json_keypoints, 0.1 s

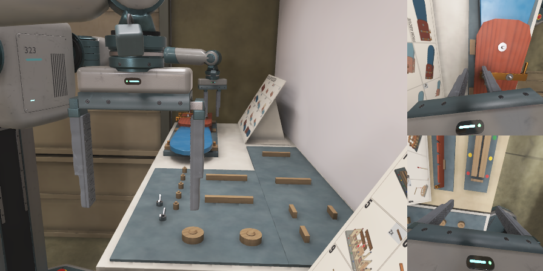R 642 -418 177, 0 0 -100, -96 -28 0, 128. L 412 712 81, 0 1 -100, -89 -45 0, 42. Base. Camera 837 -777 360, -29 93 -24, 95 30 2
{"right": {"points": [641.5, -418.2, 296.5, 712.8, -398.0, 176.7, 570.7, -438.7, 176.4]}, "left": {"points": [412.2, 710.6, 200.5, 384.3, 697.8, 80.4, 439.8, 726.1, 80.6]}, "base": [0.0, 0.0, 0.000]}

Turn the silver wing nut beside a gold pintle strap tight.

{"right": {"points": [641.1, -418.1, 296.8, 712.6, -398.0, 177.0, 570.4, -438.6, 176.6]}, "left": {"points": [384.5, 719.3, 200.1, 357.6, 703.3, 80.1, 411.6, 735.6, 80.1]}, "base": [-0.1, 0.0, 0.000]}
